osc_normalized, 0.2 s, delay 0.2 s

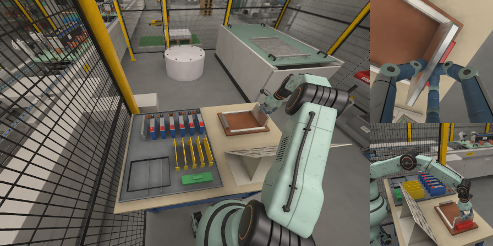R 567 -414 104, 20 1 -98, -1 -100 -1, 7, tips 0 -16 146, 5 8 142, -5 8 142. Base. Camera 45 199 705, 63 -9 -77, -14 -99 0

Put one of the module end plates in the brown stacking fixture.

[-0.002, 0.003, -0.004, 0.000, 0.000, 0.000, 1.00, 0.006, -0.151, 0.088, 0.125, 0.093, 0.106, -0.119, 0.093, 0.100, 0.000, 0.000, 0.000]
